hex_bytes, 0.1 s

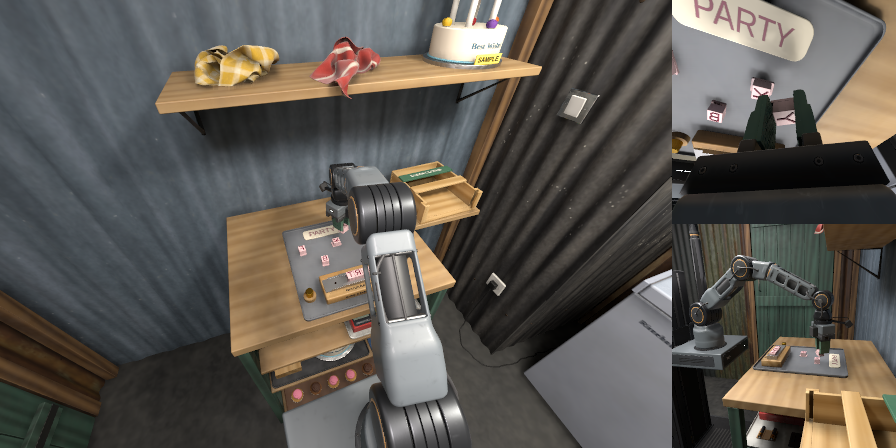R 19 588 647, 0 100 2, 68 -1 74, 23. Base. Camera 1523, 0 67 74, 100 0 0

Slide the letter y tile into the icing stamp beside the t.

7C76F07FE803814674E0F800800800
